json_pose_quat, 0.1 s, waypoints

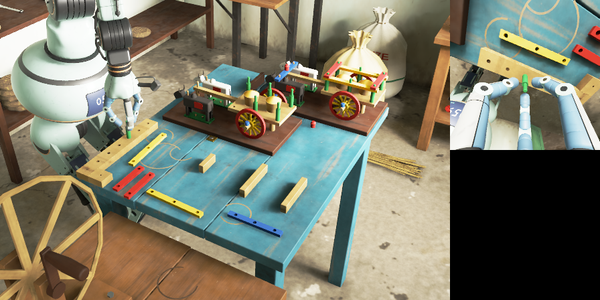R 273 -165 72, 0 0 -100, -10 -99 0, 26, tips 0 -21 147, 19 11 147, -18 10 147. Base. Camera 1123 -1082 849, -41 70 -58, 86 51 -1
{"arm": {"position": [0.273, -0.165, 0.072], "rotation": [0.002, 0.999, -0.051, 0.002], "gripper": 0.026, "thumb": [0.000, -0.021, 0.147], "index": [0.019, 0.011, 0.147], "middle": [-0.018, 0.010, 0.147]}, "base": [0.000, 0.000, 0.000]}

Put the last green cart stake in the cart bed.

{"arm": {"position": [0.272, -0.165, 0.054], "rotation": [0.002, 0.999, -0.051, 0.003], "gripper": 0.027, "middle": [-0.019, 0.010, 0.147]}}
